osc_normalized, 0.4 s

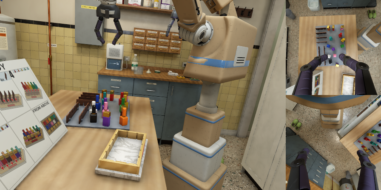R 279 50 1283, 0 0 -100, 0 100 0, 126, tips 0 -74 146, 0 74 147. L 254 569 1212, 27 -26 -93, -70 -71 0, 29, tips 0 23 146, 0 -22 147. Base. Camera -418 1071 1223, 64 -72 -27, -73 -68 10

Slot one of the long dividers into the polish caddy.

[0.002, 0.000, -0.001, 0.000, 0.000, 0.000, -1.00, 0.000, 0.000, 0.000, 0.000, 0.000, 0.000, 0.001, 0.002, -0.004, -0.003, -0.001, 0.036, 0.53, 0.000, 0.000, 0.000, 0.000, 0.000, 0.000, 0.000, 0.000, 0.000]
